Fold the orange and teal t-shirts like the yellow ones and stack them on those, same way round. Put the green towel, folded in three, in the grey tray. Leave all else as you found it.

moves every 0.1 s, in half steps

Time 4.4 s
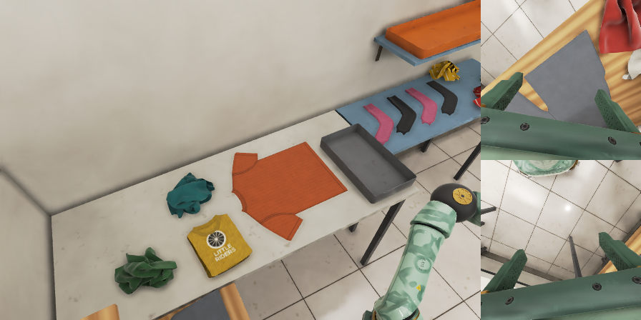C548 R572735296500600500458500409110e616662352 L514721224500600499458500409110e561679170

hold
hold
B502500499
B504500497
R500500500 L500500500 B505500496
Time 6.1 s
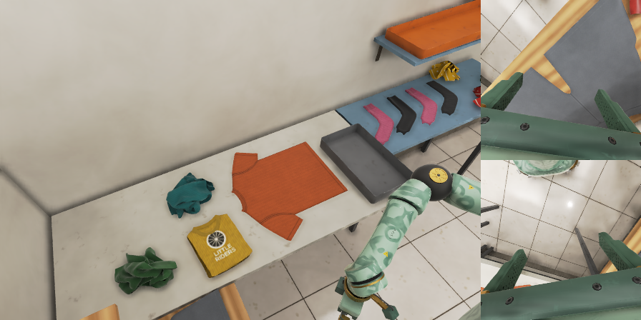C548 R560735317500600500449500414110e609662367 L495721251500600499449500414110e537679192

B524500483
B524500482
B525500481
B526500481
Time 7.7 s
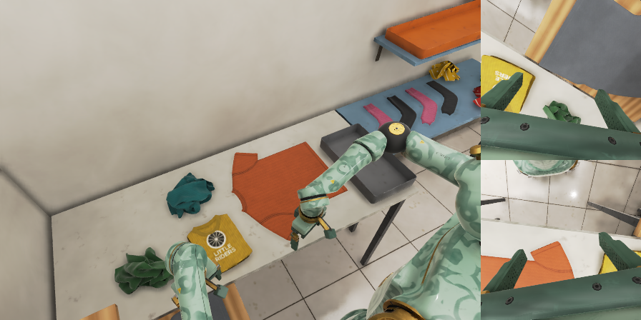C548 R539735372500600500429500429110e599662407 L460721324500600499429500429110e486679255

R502498499 B529499479
B529499480
B528500480
B527500480
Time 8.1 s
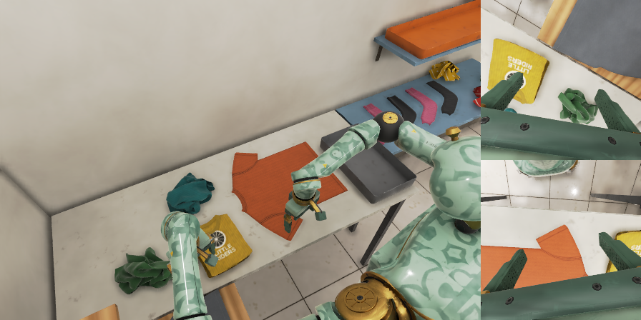C548 R536735386500600500425500434110e598662418 L454721343500600499425499434110e476679274

B526500480
B526500481
B525500482
B524500483
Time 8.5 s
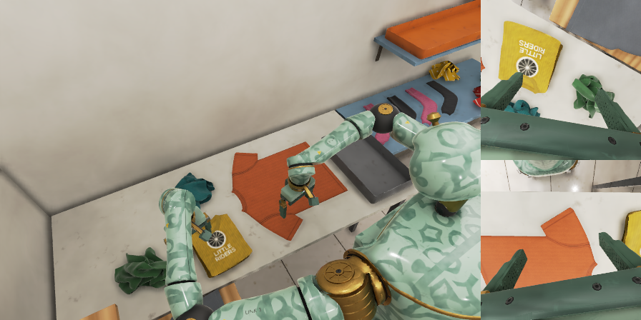C548 R534735399500600500422500438110e598662428 L449721361500600499421500438110e467679291

B522500483
B521500484
B520500485
B520500486
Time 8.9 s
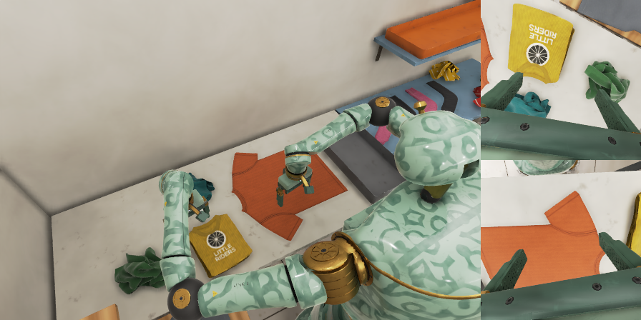C548 R533735410500600500419500442110e598662436 L447721376500600499419500442110e461679305

B518500487
B516500488
B515500489
B513500490
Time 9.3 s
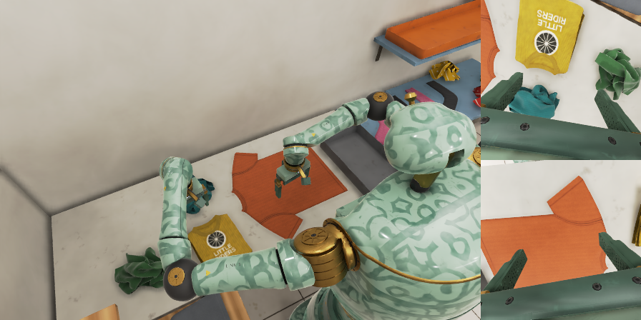C548 R533735418500600500417500445110e599662442 L445721387500600499417500445110e457679316

B512500492
B510500493
B509500494
B507500495
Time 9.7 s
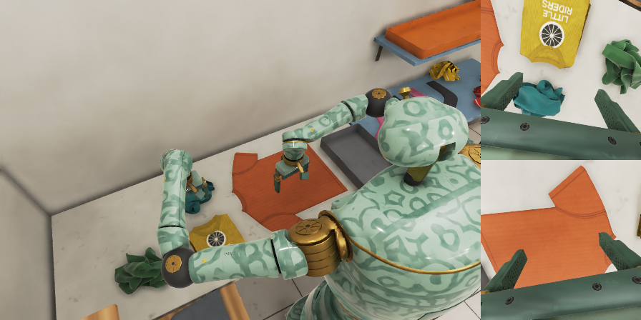C548 R532735423500600500416500446110e599662446 L444721394500600499416500447110e454679324

B505500496
B503500497
hold
hold
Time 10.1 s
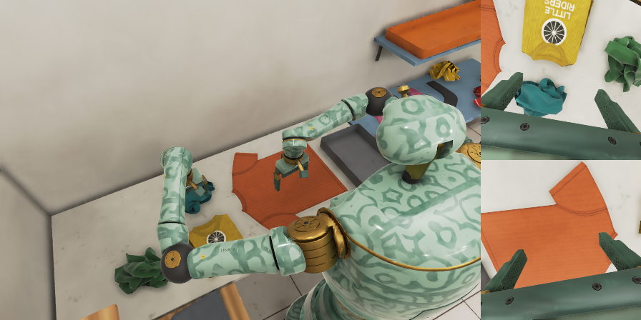C548 R532735425500600500415500447110e599662447 L444721396500600499415500447110e454679326

hold
R500504500 L500504500
R500518500e494502502 L500518500e496508499
R500536500e490510503 L500536500e493520498
R500548500e492524507 L500550500e493532498
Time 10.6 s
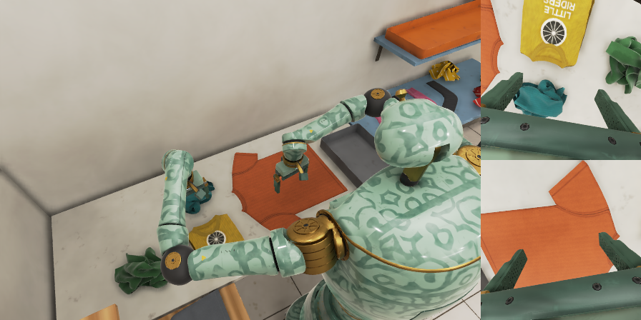C548 R533739425500600500415500447110e598663448 L444725396500600499415499447110e453681326

R500552500e492532507 L500552500500500500500e496536499
R502548499e492532507 L502548499e496534499
R500538500e492526507 L502538499e496532499
R499538498e492528509 L502538499e496534499
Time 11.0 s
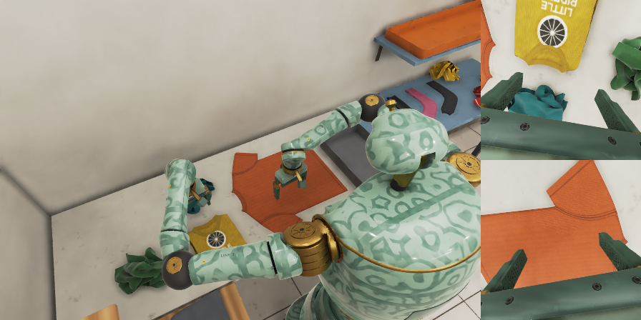C548 R532750425500600500415500447110e597670449 L444736396500600499415499447110e452688325

R499534498e492526509 L500534500e496534499
R502522499e496516507 L499522498e495530497
R502506499e497502503 L501504498
Re500496500
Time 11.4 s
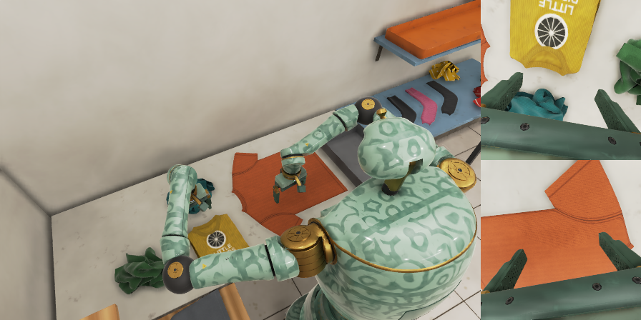C548 R532755425500600500415500447110e595673450 L444741396500600499415499447110e451694325

hold
hold
hold
R504500501500504500500 L506500498500504500500
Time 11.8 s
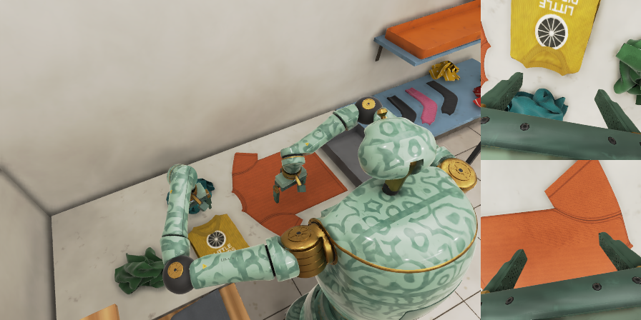C548 R532755425500600500415500447110e595673450 L444740396500600499415499447110e451694325

R509500502500508500495 L514500498500508500495
R516500504500512500500 L524500497500512500500
R523500508500518500492 L536500496500518500494
R531500512500526500500 L546502495500526500500
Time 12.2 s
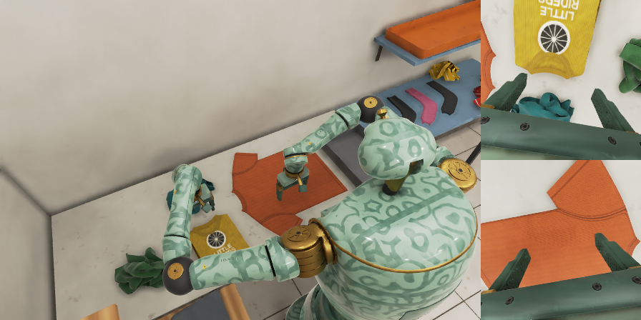C548 R535755426500600500411500455099e598673452 L449741395500600499411499455099e451694324

R539500513500532500494 L555502494500532500494
R542502515500536500500 L561504494500534500500
R542502515500536500493 L563506496500536500493
R542504517500536500500 L563510496500538500500
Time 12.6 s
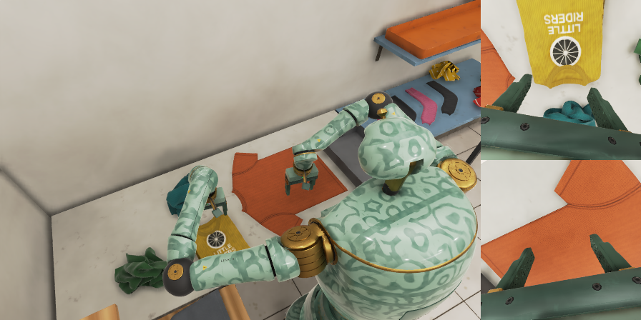C548 R544755429500600500402500479086e606672456 L462742395499600499402499479086e451694324

R542504517500536500494 L562510496499536498494
R544504514499536498500 L564510498499536498500
R542504515499534498493 L565512500500536500493
R542506517500536500500 L563514500500536500500
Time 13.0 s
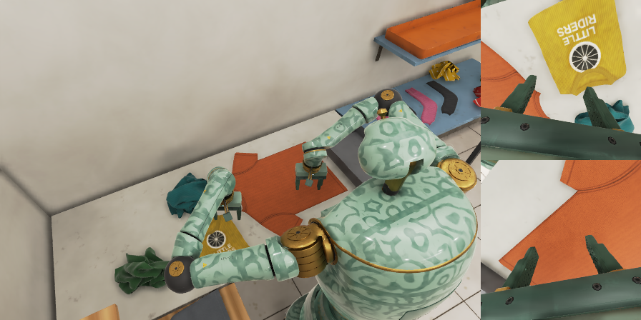C548 R553756433500600500400500506073e615673459 L475744394499600499400499507073e451697327

R542508517500536500494 L561516501499534498494
R544508516500536500500 L563516500499536498500
R544508516500536500494 L563518500502536499494
R542508517500536500500 L563518502502536499500
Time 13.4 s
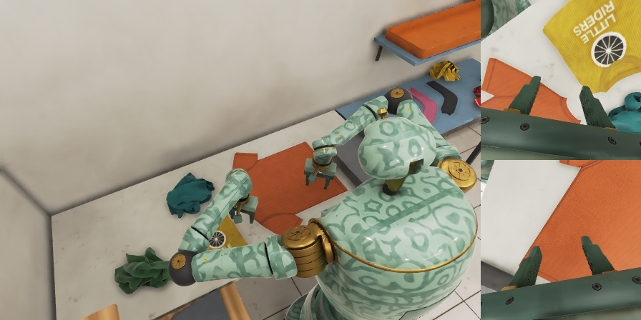C548 R562758436499600500405499533061e624674462 L488748394499600500406500533061e452702333

R542508517499536498493 L563520502500536500493
R544510516499536498500 L562522505500536500500
R544510516500536500494 L564524504500536500494
R545512518502536499500 L564524504500536500500
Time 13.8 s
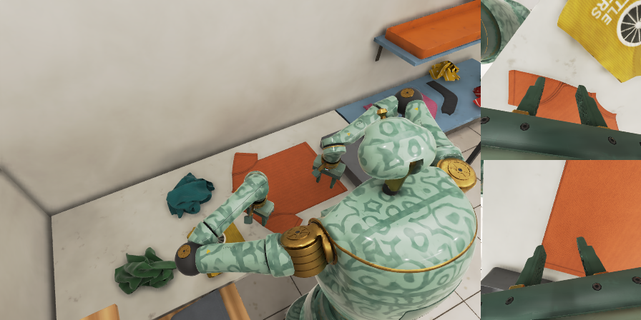C548 R571760440500600500418500557048e635676463 L502753395499600500418499557048e454709343

R544512516500534500495 L562524505499534498495
R542516517500534500500 L560530505499534498500
R545520518499536498496 L562536507500536500496
R545530518499536498500 L561546507502536499500
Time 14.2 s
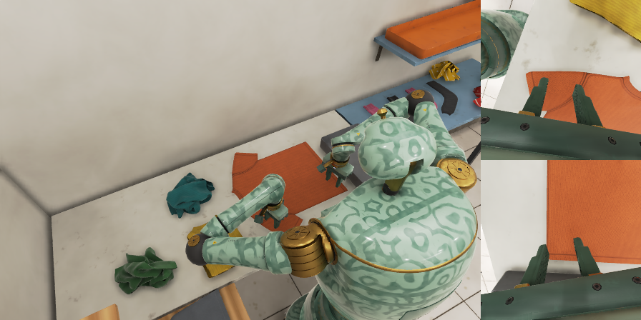C548 R581763444500600500436500577039e645679464 L515760397500600500436500577039e459717353

R542540517500534500497 L559556508502534499497e544566529
R535540513502528499500 L550554506500528500500e543562519
R530534510502522499500 L540548507500522500500
R519522507500516500500 L526532505502516499500
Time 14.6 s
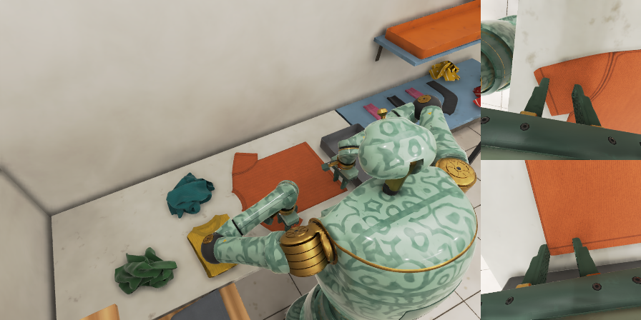C548 R589772447500600500454500589036e652685463 L526771398500600500454500589036e468729358

R511512503500510500500 L515518502502510499500
R505504503 L506508500
L502502499
hold
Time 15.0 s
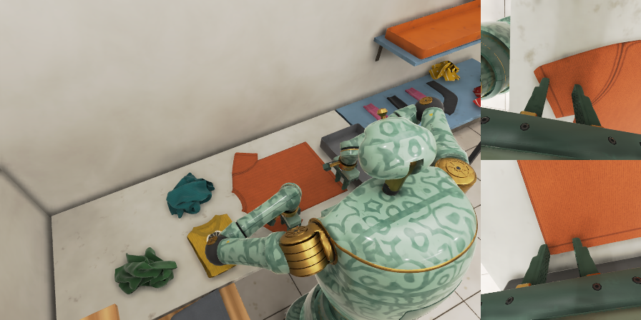C548 R590773448500600500458500591036e654686462 L528774399500600500458500591036e470732358

hold
R499500498 L500500500
R500510500 L500508500
R502518499 L500518500
R502520499 L500520500
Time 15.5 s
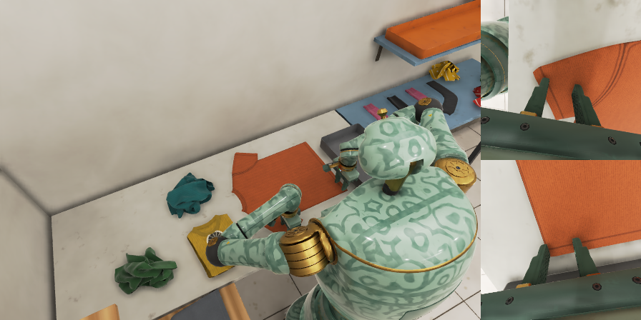C548 R590776448500600500458500591036e653688462 L528776399500600500458500591036e470733357

R500518500 L500518500
R499512498 L499512498
R501508498 L499508498
R500504500 L500504500
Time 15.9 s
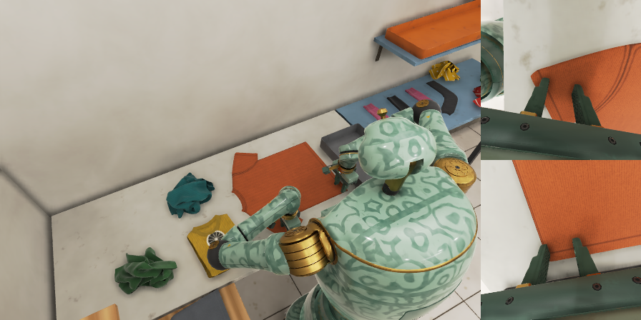C548 R590779448500600500458500591036e653689463 L528779399500600500458500591036e471735356

R500504500500500500497 L502504499
R500504500500500500496 L502504499500500500497
R502504499 L502504499500500500496
R502504499500500500503 L500504500500500500509
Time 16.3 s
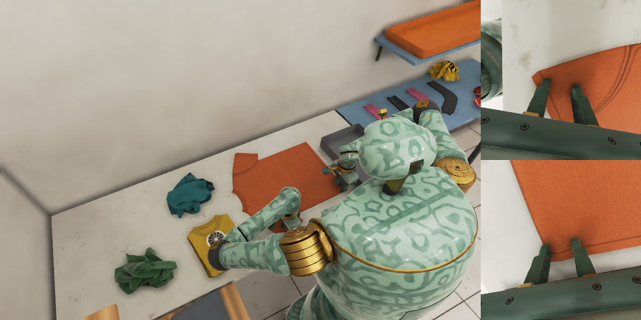C548 R590779448500600500458500591032e653690463 L528779399500600500458500591032e471735355

L499504498
hold
hold
hold
R500504500500500500495 L500504500500500500495
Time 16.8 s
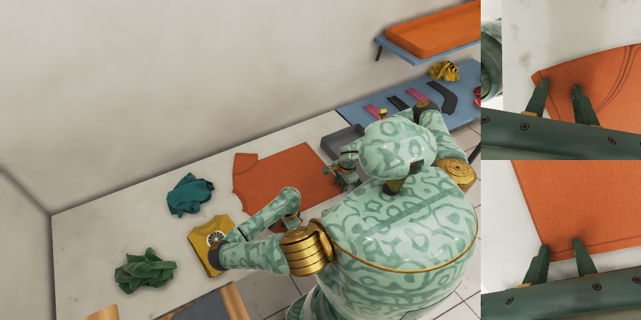C548 R590779448500600500458500591035e653690463 L528779399500600500458500591035e471735355

hold
hold
hold
R502504499498500499494 L499504498500500500494
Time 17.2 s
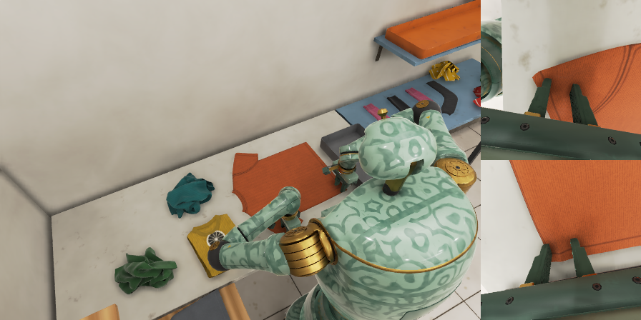C548 R590779448500600501458499591030e653690462 L528779399500600500458500591030e471735355

hold
hold
hold
R502504499500502500495 L500504500499500502495
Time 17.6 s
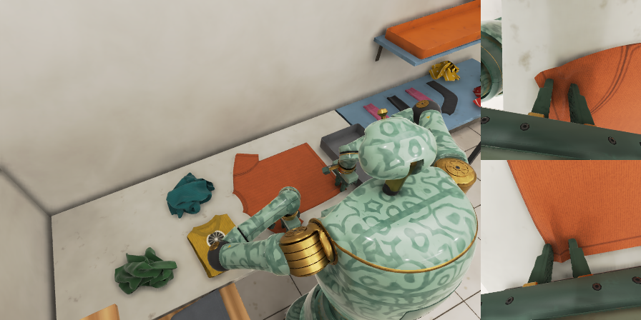C548 R590779448500600500458500591020e653690463 L528779399500600500458500591019e471735355

hold
L500504500500500500500
hold
R501504498499500498495 L500504500500500500495
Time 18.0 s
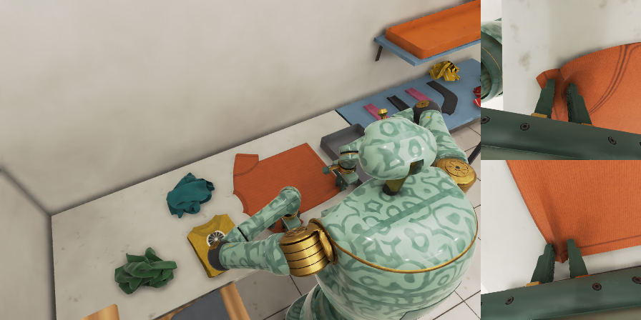C548 R590779448500600500458500591015e653690462 L528779399500600500458500591015e471735355

hold
hold
R502506499
R502504499500500500495 L499502498500500500495
hold
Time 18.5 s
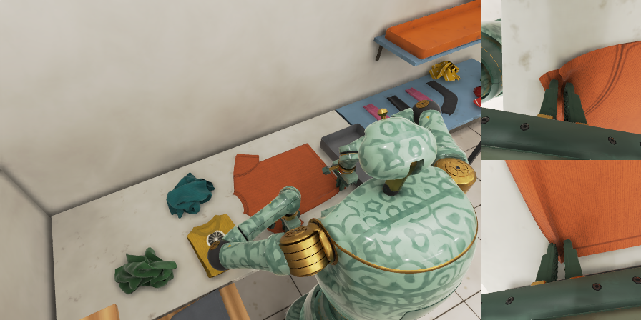C548 R590779448500600501458499591011e653690463 L528779399500600500458500591010e471735356

L500504500
hold
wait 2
R500506500498500501497 L500504500500500500497
R500506500498500501497 L500504500500500500497
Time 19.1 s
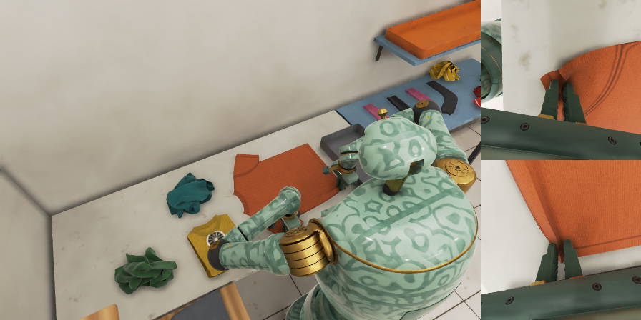C548 R590779448500600500458499591010e653690462 L528779399500600500458500591006e471735356

R502504499
R502504499499500498500
L499504498500500500495
hold
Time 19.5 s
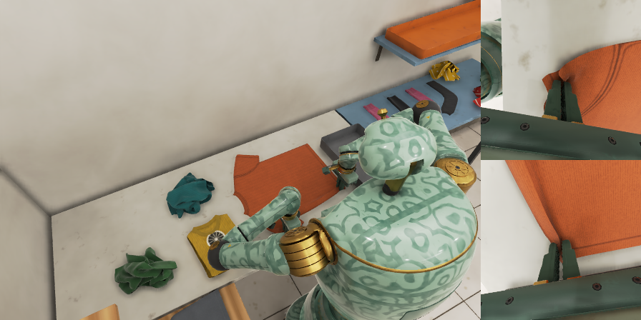C548 R590779448500600500458500591007e653690463 L528779399500600500458500591003e471735355

hold
hold
hold
hold
R502506499
hold
R502504499
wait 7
R502506499
hold
R502504499
hold
hold
hold
hold
hold
hold
R502506499
hold
R502504499
hold
hold
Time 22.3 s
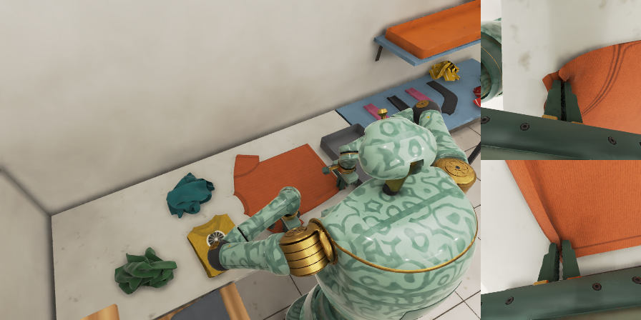C548 R590779448500600500458500591007e653690463 L528779399500600501458500591003e471735355

hold
hold
hold
R502506499
hold
R502504499
hold
hold
hold
hold
hold
R502506499
hold
R502504499
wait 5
R502506499
hold
R502504499
hold
hold
hold
hold
L501504498
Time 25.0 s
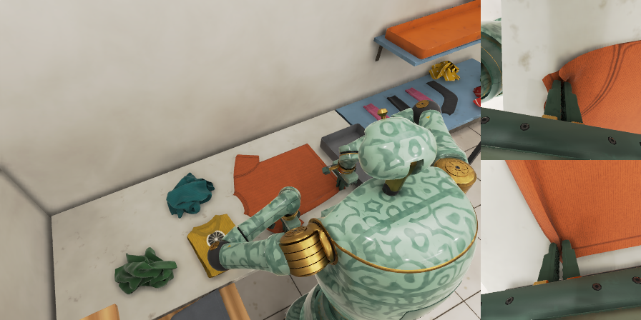C548 R590779448500600500458500591007e653690463 L528779399500600501458500591003e471735355

R501502498 L501502498
R503500497 L501500496
R503498495 L502498493
R504496493500500500495 L504496493
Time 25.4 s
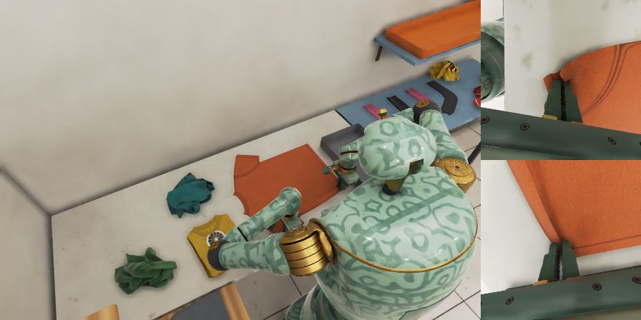C548 R590779447500600500458500591006e653690462 L528779398500600500458500591003e471735355

R504496493 L504496493
R505496490 L505496490
R506498486 L506496486
R508498483 L507498481
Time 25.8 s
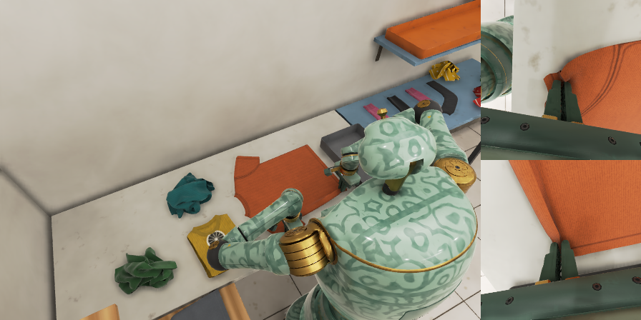C548 R592778445500600500458500591004e654689462 L530778396500600500458500591003e471735355

R511498480 L508498479
R510498478 L510498478
R507498481 L509498483
R506498486 L506498486
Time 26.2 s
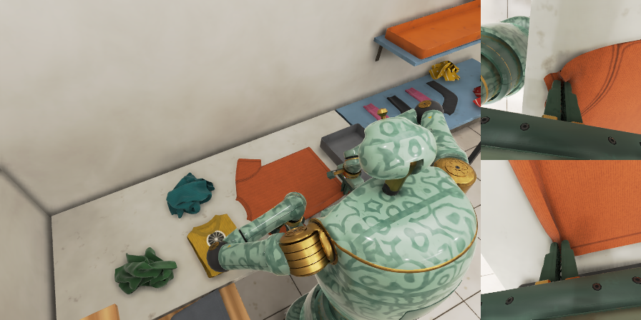C548 R593778441500600500458500591004e655690462 L531778392500600500458500591003e471735354

R503496491498500499500 L502492493498500499500
R501494498 L500486500496500499500
R499490502496500499500 L498474507496500499500
R497486505495500497500 L496464514496500499500
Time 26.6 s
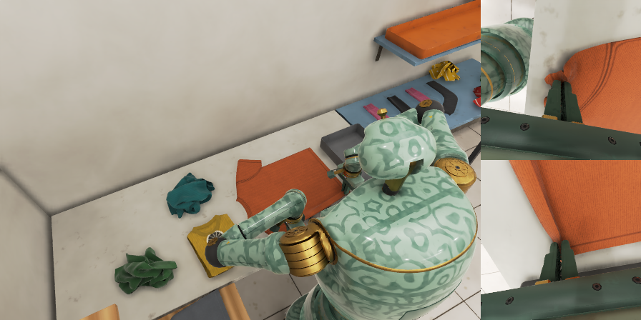C548 R594776441501600498458502591004e655689462 L531774392501600498458502591003e470732357

R497484505495500497500 L492458517495500497500
R497484505495500497500 L491458519493500498500
R498486507495500497500 L490460522493500498500e491472528
R497488509495500497500 L490464524495500497500
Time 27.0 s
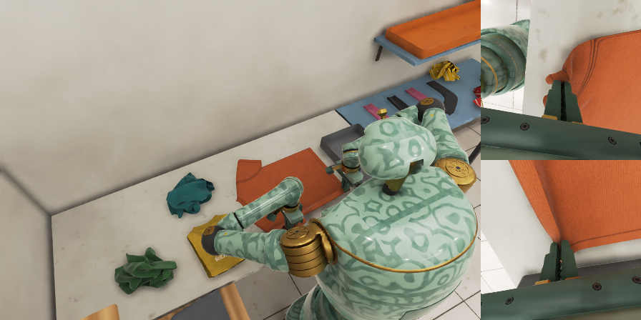C548 R593773442503600494458506591004e655687462 L529765397503600494458507591003e467725364

R495488510495500497500 L488468524495500497500
R494488508495500497500 L485470527496500499500
R495490510495500497500 L484474532495500497500
R495490512494500500500 L485478534495500497500
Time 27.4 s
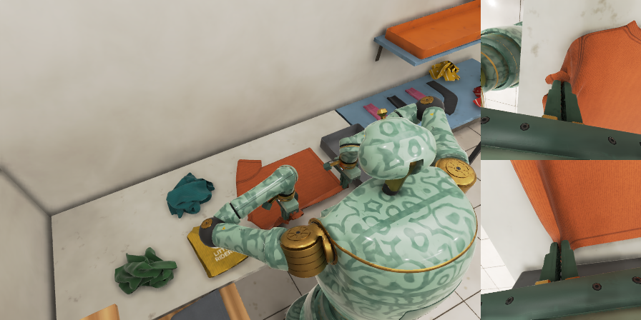C548 R592771444505599490458511590004e654686462 L526759403504599490458511590003e466720368

R495492512496500499500 L485480534495500497500
R495494512495500497500 L486482536496500499500
R493494512495500497500 L484486536496500499500
R493494512495500497500 L482488537495500497500
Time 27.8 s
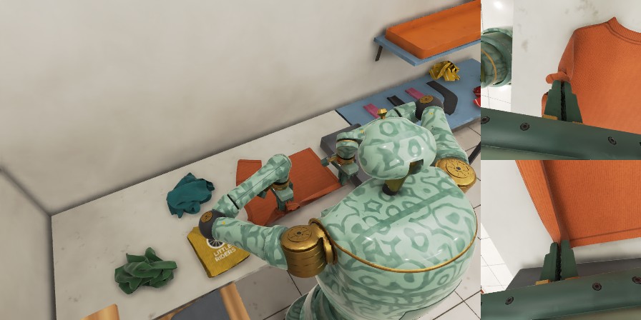C548 R590769447506599487459515590004e653685463 L523756411506599486459515590003e466715372

R496496514495500497500 L482490539e508498512
R496496514495500497500 L482494539498500499500e511500516
R493500512496500499500 L484498538495500497500e511500516
R493500512496500499500 L482502539495498497500
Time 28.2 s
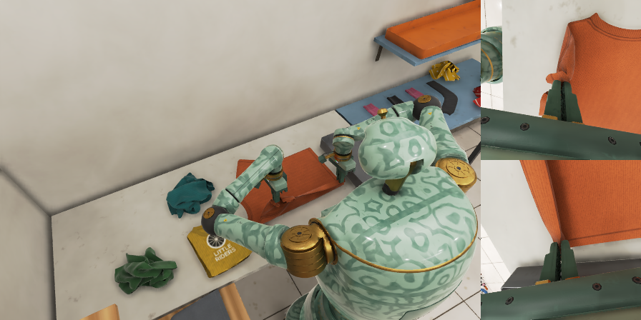C548 R589769450508598483459519589004e651685463 L519755420508598482459519589003e468715375

R493502512495500497500 L482506539496500499500
R495502512495500497500 L482508539498500499500
R496502514495500497500 L484510536498500499500
R496502514 L483512534496500499500
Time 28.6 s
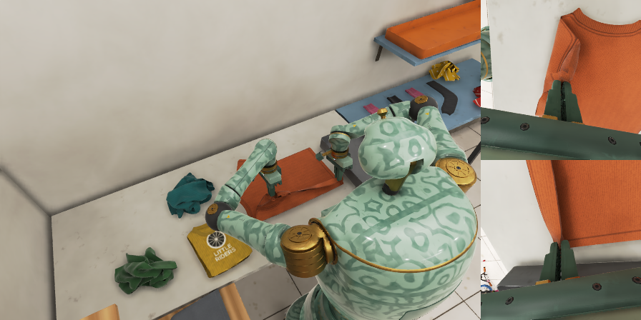C548 R588770453510597479459523588004e649685463 L515757428509597479459523588003e471715379

R495504512496500499500 L485514534495500497500
R495506510495500497500 L485518534
R495508510495500497500 L484524532498500499500
R495508510495500497500 L486526529496500499500e524520516
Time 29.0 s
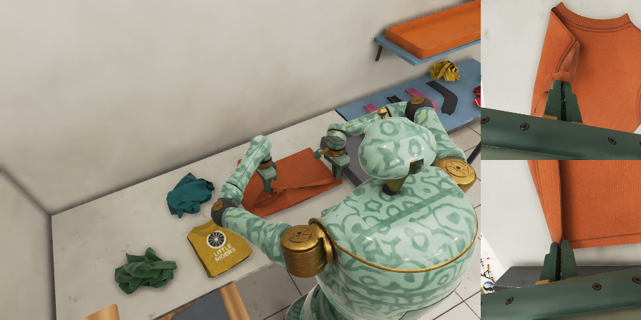C548 R587771456511596476460527588004e646686464 L511762435511596476460527588003e475716383

R497508509495500497500 L487526527495500497500e525520515
R497510509495500497500 L490530524495500497500
R496510507496500499500 L491530519498500499500
R497510505496500499500 L491532517498500499500
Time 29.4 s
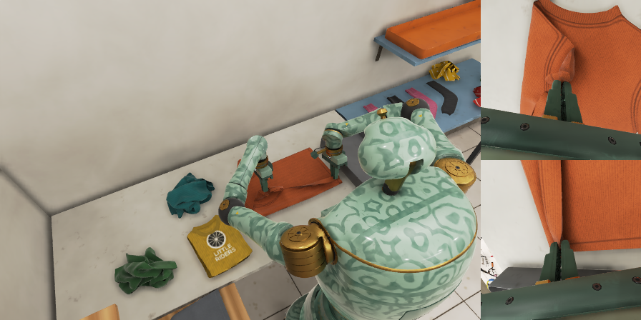C548 R586774458512595472460530586004e644688464 L509768440513595472460531587003e480720386

R499510504495500497500 L492532517496500499500
R499510504 L494530514496500499500
R499510502498500499500 L495528510498500499500
R498508501498500499500 L496524507
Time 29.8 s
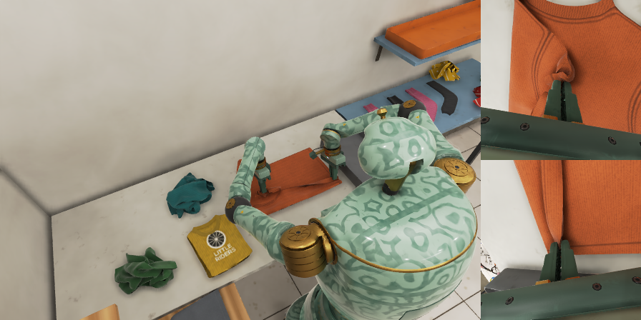C548 R585776459514594470460533586004e642690464 L508775443514594469461534586003e485723389

R500504500498500499500 L499516502498500501500
R500502500 L501508502
hold
L500500500
hold
R502500499
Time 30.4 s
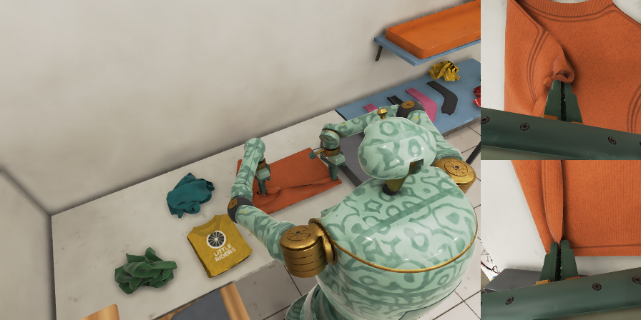C548 R585776459514594469461534585004e641691464 L507777443514594468461534585003e487724390

hold
hold
R500498500500500500510 L500498500500500500510
R499498502500500500511 L498496501500500500511
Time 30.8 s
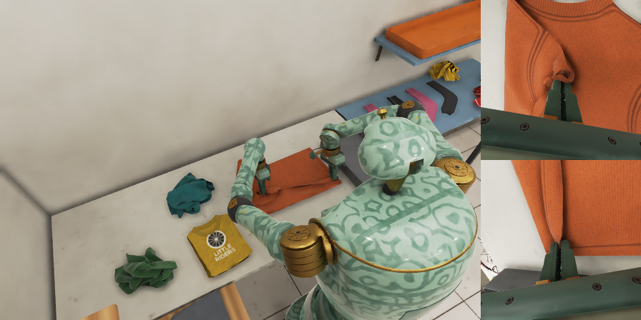C548 R585776459514594469461534585006e641691464 L507777443514594468461534585011e487724390

R497496503 L499496502
R497494505500500500511 L497496505500500500511
R497494505 L498494507
R497494505500500500510 L497494505500500500511
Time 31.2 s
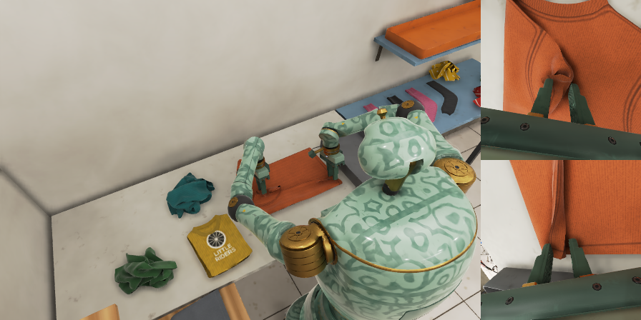C548 R585776460514594469461534585026e640690464 L507776445514594468461534585025e488723391

R497494505 L497494505
R497494505500500500504 L497494505500500500504
R499496504 L499494504
R499498502 L499496502
